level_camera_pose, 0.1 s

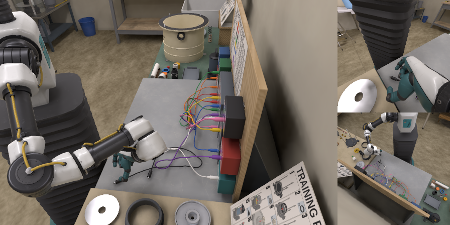R -221 700 508, -42 85 -30, -47 7 88, 37, tips 15 11 113, 15 82 113, 7 43 74, -10 40 66, -22 39 60. Base. Camera 1583, -3 64 77, 100 5 0
R445675377458585470453507588037t500500500i500500500m500500500r500500500l500500500 B500500500

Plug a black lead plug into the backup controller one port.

R445675377457586471454506588037m500501500
